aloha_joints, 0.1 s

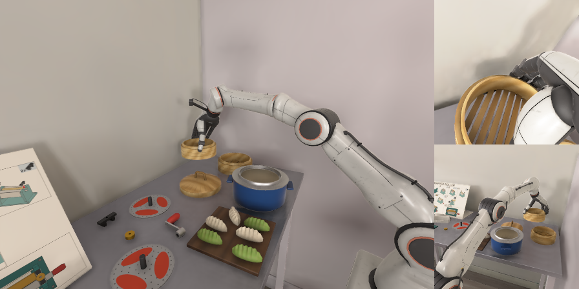R joints 4 46 40 -25 66 19, 903 -41 133, 13 24 -96, 83 -55 -2, 136, tips 22 -30 166, 31 162 170, 5 163 172, -18 159 167, -40 150 143. Torso joints 363. Base. Camera 165 603 428, 65 -70 -29, -73 -68 0
[0.065, 0.798, 0.694, -0.443, 1.159, 0.332, 1.00, 0.022, -0.030, 0.166, 0.031, 0.162, 0.170, 0.005, 0.163, 0.172, -0.018, 0.159, 0.167, -0.040, 0.150, 0.143, 0.363, 0.000, 0.000, 0.000]

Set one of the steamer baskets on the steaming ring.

[0.041, 0.703, 0.747, -0.552, 1.247, 0.431, 1.00, 0.019, -0.028, 0.166, 0.030, 0.151, 0.174, 0.006, 0.154, 0.174, -0.016, 0.155, 0.168, -0.040, 0.150, 0.143, 0.363, 0.000, 0.000, 0.000]
